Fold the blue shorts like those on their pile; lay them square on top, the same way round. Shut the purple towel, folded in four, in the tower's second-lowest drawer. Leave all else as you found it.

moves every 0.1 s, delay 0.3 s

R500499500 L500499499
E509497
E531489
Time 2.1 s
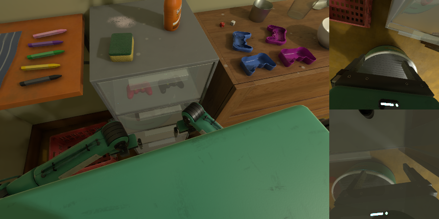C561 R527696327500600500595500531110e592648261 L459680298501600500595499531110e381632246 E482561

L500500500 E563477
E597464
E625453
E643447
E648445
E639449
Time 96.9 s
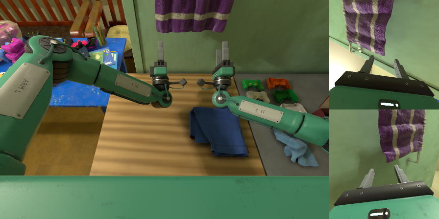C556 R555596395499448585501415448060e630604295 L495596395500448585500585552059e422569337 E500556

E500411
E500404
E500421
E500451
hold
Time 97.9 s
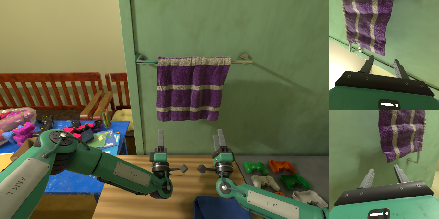C529 R555604390500448585501415448060e630612290 L496604390500448585500585552059e422577332 E500529

R499491503503500500500 L499493505503500500500e498506499
R499484508505500500500 L499487511505500500500e495510498
R499481512507500500500 L498484515506499500500e493512497
R498482512507500500500 L498484514507500500500e495513497
R498482510507500500500 L498484514507500500500e496512497
R499481510507500500497 L498484514507500500500e499511498
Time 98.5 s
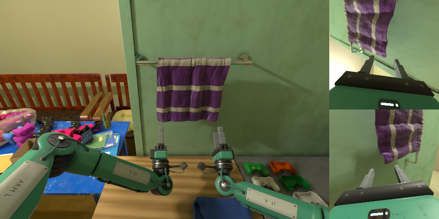C529 R555599393500443582501418443060e628611292 L496600394499443582500582557059e420579331 E500529

R499481510507500499500 L499484514507500500500e502506499
R499483510506500500500 L499485512507500500500
R499488506504500500500 L499489507
hold
hold
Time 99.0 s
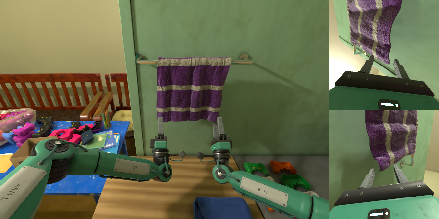C529 R555591399499434575501425434057e625610296 L495593401499434575500575566059e419583330 E500529

hold
hold
hold
R499498499500500500473 L499499499500500500471
hold
hold
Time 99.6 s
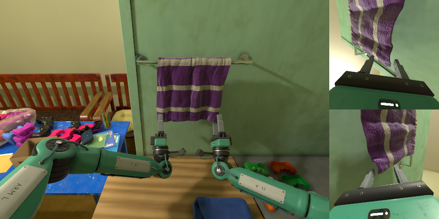C529 R555589400500432574501426432057e624610298 L495591402499432574500574568059e420582331 E500529

hold
R499499499500500500470 L499499499501500500490
L499499499501500500490
L500499499500500500490
L499499498500500500490
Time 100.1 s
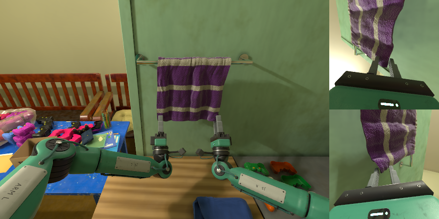C529 R555589400500432574501426432020e624610298 L495591402499432574500574568021e420582331 E500529

L499499498500500500494
L499499499500500500494
L499499499500500500495
L499499499500500500495
L499499499500500500495
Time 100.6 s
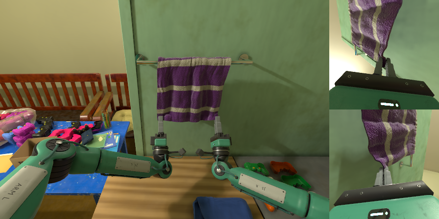C529 R555589400500432574501426432003e624610298 L496591402499432573499573568009e420582331 E500529

hold
hold
hold
hold
L499499498500500500490
hold
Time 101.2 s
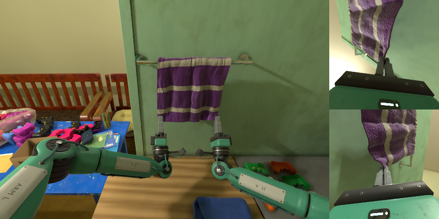C529 R555589400500432574501426432003e624610298 L495591402500432573499573568004e420582331 E500529

hold
hold
R499494490496500500500 L498493489496500500500
R500489481492500500500 L498487479491500499500
R500485476490500499500 L498482474489500499500e482484499
R500484477489500500500 L498482474489500500500e484483499
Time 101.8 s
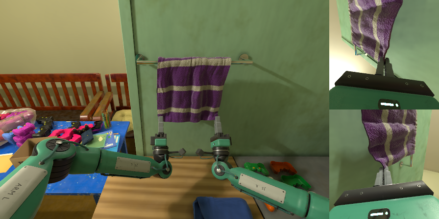C529 R555589400500432574501426432003e624610298 L496591402500432573499573568004e420582331 E500529

R500483480489500500500 L498482477489500500500
R500482481489500500500 L498482478489500500500
R499481481489500500500 L498480479490500500500
R499480481489500500500 L498479479489500499500
R499479482489500500500e511481497 L498477481489500499500e490483498
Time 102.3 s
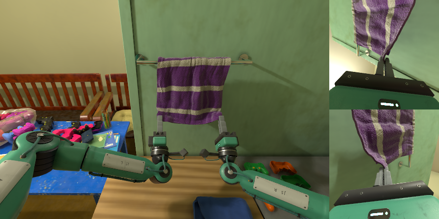C529 R556582389500448585501415448003e635604290 L495583390499449586499586551004e409573330 E500529

R499476483489500500500e510479499 L498475482489500500500e492481499
R499473485489500500500e509478501 L498473484489500500500e492481498
R499472486489500500500e504488501 L498472486489500500500e492483498
R499470486489500500500e506477504 L498470487489500499500e493481498
R499469486488500500500 L498470486488500499500
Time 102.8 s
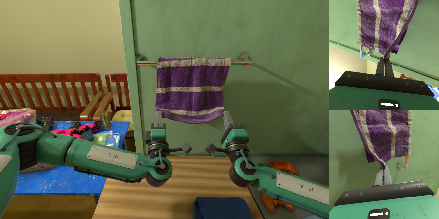C529 R556571381500466594501406466003e641594288 L494571380499466594499594534003e404565329 E500529

R499467486488500500500 L497468486488500500500
R498469486488500500500 L497468486488500500500
R498469486489500500500 L497469486489500500500e498479497
R498470486488500500500 L498470486489500500500e499477497
R498472484488500500500 L498471485488500499500
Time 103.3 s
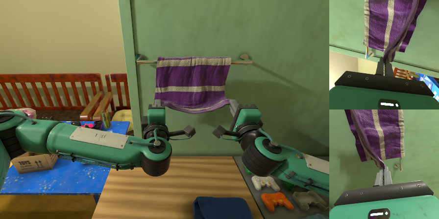C529 R556557375500484599500401484003e643584290 L494557374499485599500599515003e402557328 E500529

R497473483488500500500 L498473483488500499500
R497475482488500501500 L497475482488500500500
R496477481488500501500 L497476481488500500500
R496478480488500500500 L497478480488500500500
R496478479488499500500 L497479479488500500500e502476495
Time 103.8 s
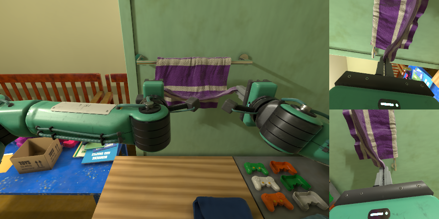C529 R556541366500507600500400507003e641569296 L493541366499508600500600492003e402544326 E500529

R496479478487500500500 L496480478488500500500e497463488
R495480477487500500500 L496479477488500499500e494457483
R494481476488500500500e491471506 L495481476488500499500e493458480
R495483477489500500500e496467498 L495483477488500500500e493463481
R497489484492500500500e499477496 L497489484492500500500e495477487
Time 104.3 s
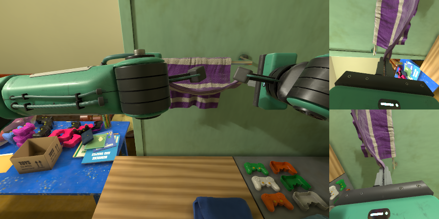C529 R555531357499527596500404527003e637559300 L492532357499527596500596473003e403533323 E500529

hold
hold
L499500501
hold
hold
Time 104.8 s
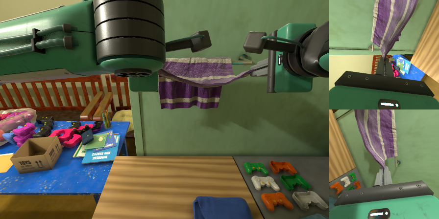C529 R553524349500541591500409541003e635546302 L491525349499541591500591459003e401518316 E500529

L499498496
R499499497 L499499496
hold
hold
hold
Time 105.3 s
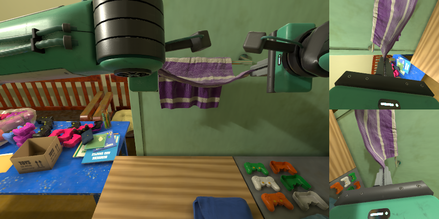C529 R553525349500541591500409541003e635546301 L490525349499541591500591459003e401518316 E500529

hold
B495500500
B482500500
B466500500
B453500500
L499495490 B447500500
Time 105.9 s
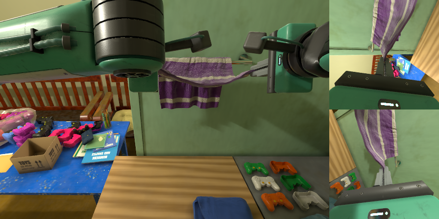C529 R553525349500541591500409541003e635546301 L490525348499541591500591459003e401518315 E500529

B448500499
B457500499
B472500500
hold
hold
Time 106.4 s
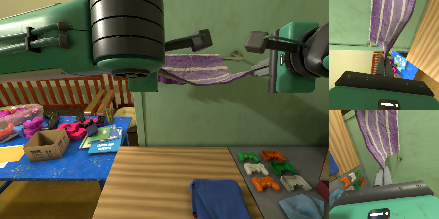C529 R553524348500541591500409541003e635546302 L490524348499541591500591459003e401517317 E500529

hold
R499499498
hold
hold
hold
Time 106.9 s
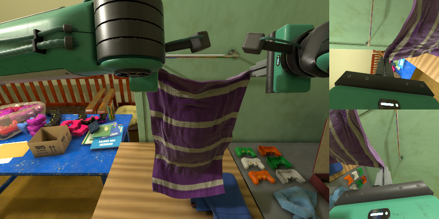C529 R553525350500542591500409542003e635546300 L490525349499542591500591458003e401518315 E500529

hold
hold
hold
hold
hold
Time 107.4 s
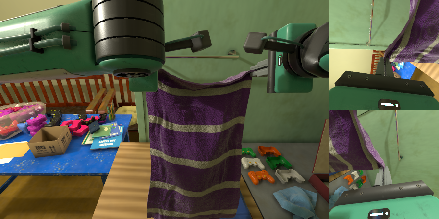C529 R553525349500541591500409541003e635546301 L490525348499541591500591459003e401518316 E500529

hold
hold
hold
hold
hold
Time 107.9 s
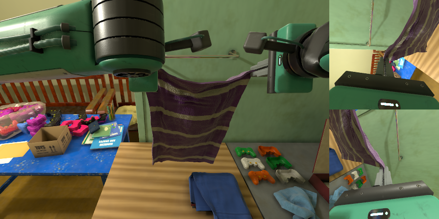C529 R553525349500541591500409541003e635546301 L490525348499541591500591459003e401518316 E500529

hold
hold
hold
hold
hold
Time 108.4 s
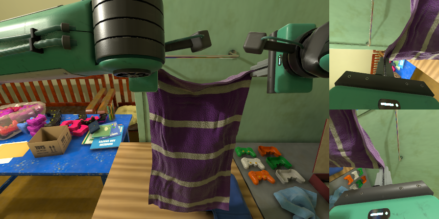C529 R553525349500541591500409541003e635546301 L490525348499541591500591459003e401518316 E500529

hold
hold
hold
hold
hold
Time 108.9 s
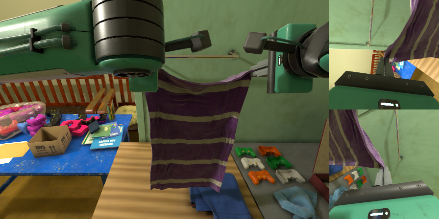C529 R553525349500541591500409541003e635546301 L490525348499541591500591459003e401518315 E500529

hold
hold
hold
hold
hold
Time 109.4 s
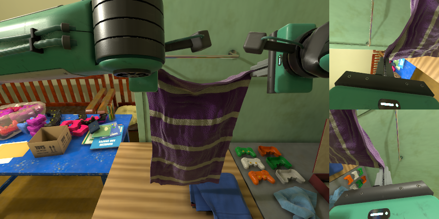C529 R553525349500541591500409541003e635546301 L490525348499541591500591459003e401518315 E500529

hold
hold
hold
hold
hold
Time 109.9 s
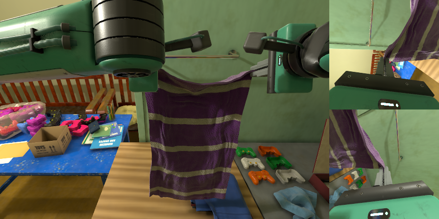C529 R553525349500541591500409541003e635546301 L490525348499541591500591459003e401518315 E500529

hold
hold
hold
hold
hold
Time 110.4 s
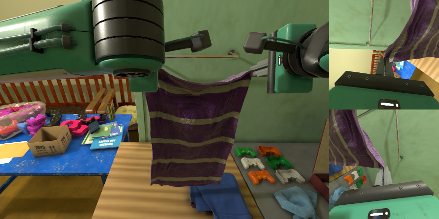C529 R553525349500541591500409541003e635546301 L490525348499541591500591459003e401518315 E500529

hold
hold
hold
hold
hold
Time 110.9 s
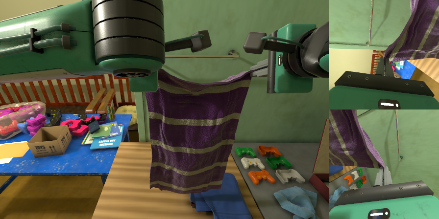C529 R553525349500541591500409541003e635546301 L490525348499541591500591459003e401518315 E500529

hold
hold
hold
hold
hold
